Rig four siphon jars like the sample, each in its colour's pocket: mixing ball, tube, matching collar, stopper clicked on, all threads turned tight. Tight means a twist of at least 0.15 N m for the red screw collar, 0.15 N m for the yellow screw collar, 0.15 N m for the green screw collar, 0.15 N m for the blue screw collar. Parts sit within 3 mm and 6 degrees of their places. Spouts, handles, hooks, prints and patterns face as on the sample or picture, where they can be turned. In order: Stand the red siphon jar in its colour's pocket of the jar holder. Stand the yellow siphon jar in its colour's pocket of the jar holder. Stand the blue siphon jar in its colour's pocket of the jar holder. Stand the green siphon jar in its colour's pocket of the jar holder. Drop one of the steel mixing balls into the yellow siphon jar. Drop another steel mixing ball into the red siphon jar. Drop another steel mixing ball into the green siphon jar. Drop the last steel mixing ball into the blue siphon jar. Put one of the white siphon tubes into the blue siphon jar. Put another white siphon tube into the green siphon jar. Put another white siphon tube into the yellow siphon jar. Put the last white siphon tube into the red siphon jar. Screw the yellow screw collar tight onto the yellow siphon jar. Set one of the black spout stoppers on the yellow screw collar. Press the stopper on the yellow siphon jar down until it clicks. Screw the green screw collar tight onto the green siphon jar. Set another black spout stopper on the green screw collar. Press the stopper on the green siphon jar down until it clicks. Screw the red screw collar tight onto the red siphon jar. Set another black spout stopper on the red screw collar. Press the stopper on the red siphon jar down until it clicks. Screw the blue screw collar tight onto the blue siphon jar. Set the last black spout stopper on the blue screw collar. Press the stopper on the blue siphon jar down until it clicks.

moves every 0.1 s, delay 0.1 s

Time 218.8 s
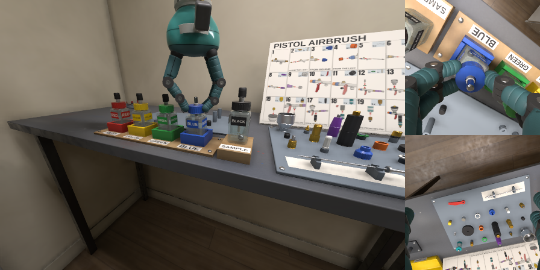C520 R564468265499600501418499557126t500425646i512574647m488574647e617425214 L500512321501600500401501489023t500520645i512480646m488479645e427443334 E534520

hold
L499501500
hold
Lt500484494i500513496m500511497
L499501500500498500500t500495498i500504499m500504499
Lt500501500i500499500m500499500
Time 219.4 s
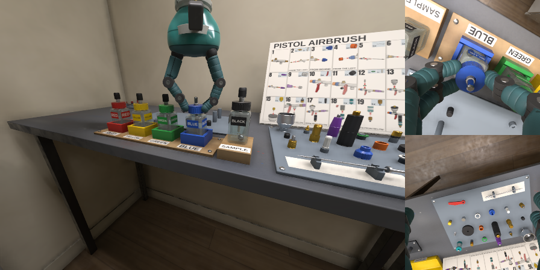C520 R564468265499600501418499557126t500425646i512574647m488574647e617425214 L500512321500600500400500497023t500520645i512480646m488479645e427443334 E534520

L499501500499498500500t500502500i500498500m500498500
Lt500503500i500497500m500498500
Lt500504500i500497500m500497500
L500501500500498501500t500506500i500496500m500495500
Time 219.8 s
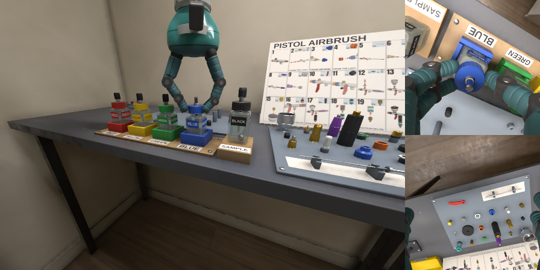C520 R564468265499600501418499557126t500425646i512574647m488574647e617425214 L500512321500600500400500495028t500522645i512477646m488476646e427443334 E534520

L500500500501488501500m500494501e502497500
L501500499501476500500m500497501
L501499499500461500500m500500501
L501500499500449500500m500502500e501496499
